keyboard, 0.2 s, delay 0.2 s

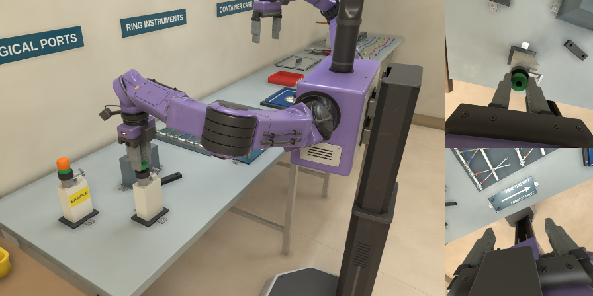R 156 248 1325, 0 100 0, 74 0 67, 94. L -220 486 841, 0 100 0, 48 0 88, 29. Base. Camera 671, 0 47 89, 100 0 0

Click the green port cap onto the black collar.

L> f1 x29
